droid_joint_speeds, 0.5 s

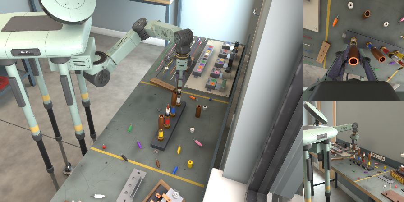R joints -42 115 71 100 61 103 124, 661 -111 1038, 0 0 -100, -15 -99 0, 25. Torso joints 604. Base. Camera 444 -1230 1854, 5 76 -64, 100 -6 0

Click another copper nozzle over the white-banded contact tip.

[-0.01, -0.07, 0.07, 0.10, 0.07, -0.08, -0.03, 0.86, 0.000, 0.000, 0.000, 0.000]
